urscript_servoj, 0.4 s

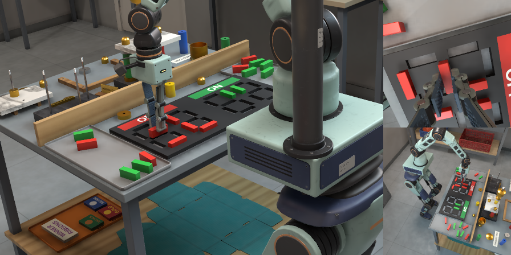R joints 16 39 27 113 -30 34 -59, 476 43 57, 0 0 -100, 100 -1 0, 15. Torso joints 373. Base. Camera -713 952 750, 68 -59 -43, -68 -73 -8
servoj([0.2829, 0.6803, 0.4640, 1.9775, -0.5215, 0.6009, -1.0284])
rq_move(227)
set_torso([0.373])
set_base([0.000, 0.000, 0.0000])

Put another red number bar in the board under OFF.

servoj([0.2701, 0.7003, 0.4480, 1.9767, -0.5352, 0.5802, -1.0171])
rq_move(239)
